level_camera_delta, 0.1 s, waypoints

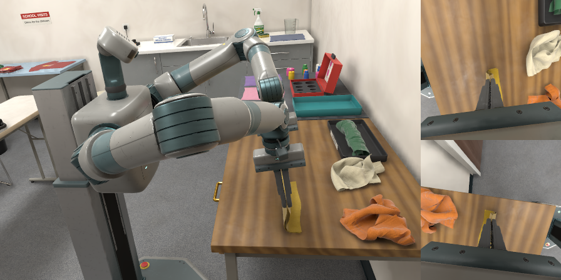R 161 582 806, 14 99 -2, -98 14 13, 3. L 193 581 1031, 15 99 -2, 98 -15 -13, 3. Base. Camera 1497, -4 42 91, 100 9 0

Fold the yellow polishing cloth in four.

R469529510499500495502 L469530510500500494499 B500500500
